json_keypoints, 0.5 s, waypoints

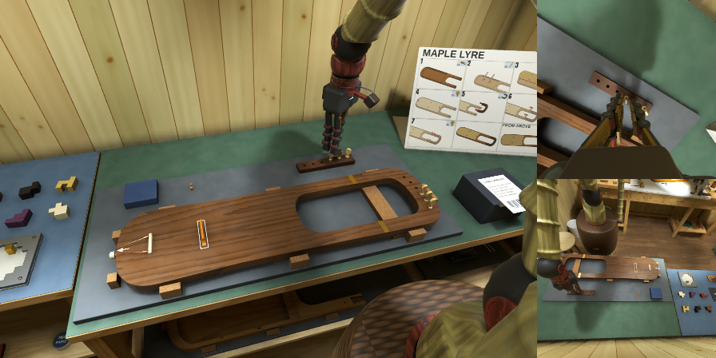R 626 -17 90, -1 0 -100, 60 -80 0, 13. Camera -37 298 622, 72 -14 -68, -19 -98 0
{"arm": {"points": [626.9, -16.9, 209.7, 616.3, -3.6, 89.8, 636.0, -30.0, 89.6]}}

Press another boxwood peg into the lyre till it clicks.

{"arm": {"points": [627.0, -16.2, 206.3, 615.2, -4.2, 86.4, 637.8, -28.2, 86.3]}}
